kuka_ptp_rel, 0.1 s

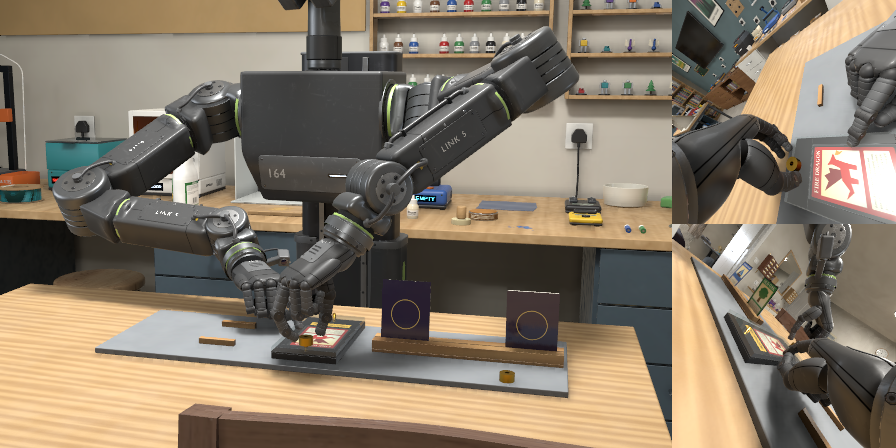R joints 60 28 -92 115 2 -47 69, 460 85 5, 32 32 -89, 63 63 45, 0, tips 28 65 79, 24 92 102, 4 34 54, -8 32 50, -19 31 46. L joints 113 43 -136 100 101 -22 3, 554 164 46, 0 1 -100, -70 71 1, 26, tips 13 -20 104, 20 -59 105, 5 -58 105, -8 -34 55, -18 -33 49. Torso joints 677. Base. Camera 1484 536 354, -93 -33 -17, -34 94 0

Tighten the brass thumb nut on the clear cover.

R: PTP_REL {A1 -0.06, A2 -0.02, A3 -0.01, A4 -0.06, A5 -0.07, A6 0.03, A7 0.01}
L: PTP_REL {A1 -1.72, A2 1.05, A3 3.30, A4 1.56, A5 -10.24, A6 -5.47, A7 13.27}
L: GRIP(25.6)
